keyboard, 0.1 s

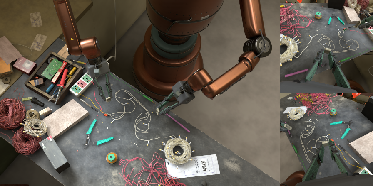R -118 1590 704, 25 77 -58, -90 -4 -44, 20. L 150 1603 637, -60 75 -27, -38 2 92, 20. Camera 1686, 2 91 41, 100 -3 0

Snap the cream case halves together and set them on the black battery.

R> d4 r12 s7 q6 j2 x20 L> a11 r9 s2 k2 e4 j1 x20
